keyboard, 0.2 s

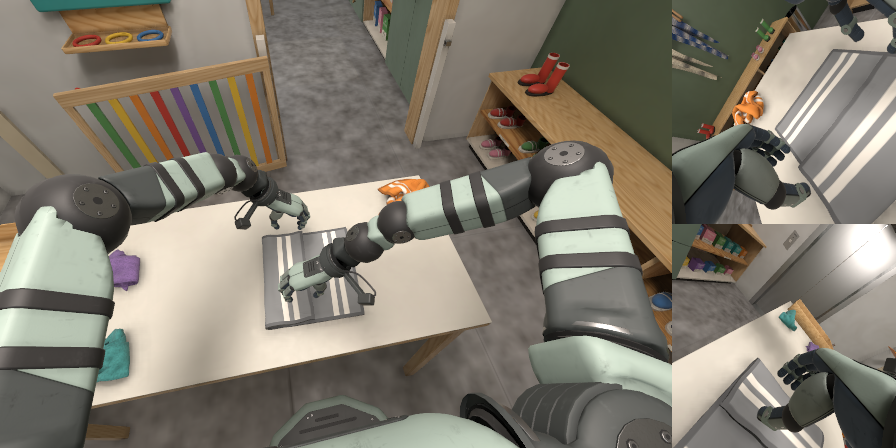R -69 603 250, -15 99 -2, -98 -15 -15, 42, tips 13 12 105, 18 67 105, 4 67 105, -10 67 102. L -116 603 431, -14 99 4, -98 -14 -16, 43, tips 13 -12 104, 17 -67 105, 3 -67 105, -11 -68 102. Base. Head -12 54. Camera 691, 0 81 59, 100 0 0

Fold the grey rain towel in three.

R> d35 r3 w13 l3 x10 thumb 0 2 0 index 0 -2 0 middle 0 -3 0 ring 0 -2 0 L> a7 r5 s8 k1 l5 x10 thumb 0 -1 0 index 0 2 0 middle 0 3 0 ring 0 2 0
